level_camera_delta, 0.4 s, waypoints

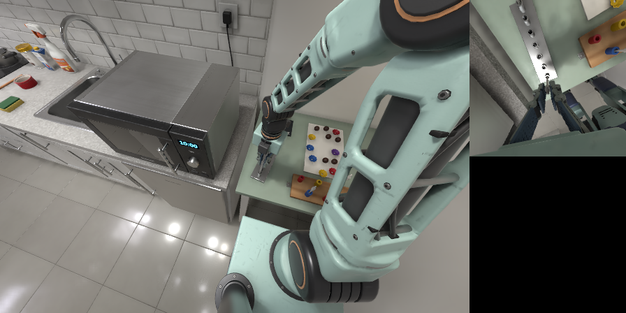R 115 580 340, 1 100 0, 85 -1 -53, 12. Camera 722, 0 85 53, 100 0 0

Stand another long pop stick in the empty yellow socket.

R529452495500499500497
